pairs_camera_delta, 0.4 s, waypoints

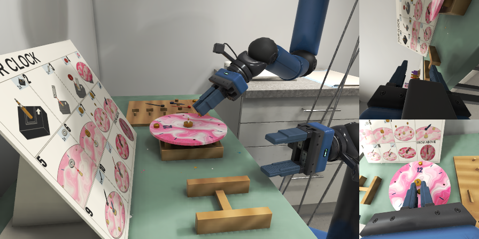R 55 -30 658, -74 67 -5, -37 -34 87, 13. L 179 69 488, -94 11 -31, -1 93 36, 60. Base. Camera 1157, 1 -93 -36

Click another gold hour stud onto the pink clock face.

R: position x=-5 y=+31 z=-67 rotation rx=+0.1 ry=-4.4 rz=-1.7 grip=-13 | L: position x=+1 y=+0 z=+0 | base forward=+0 left=+0 turn_left=+0.0
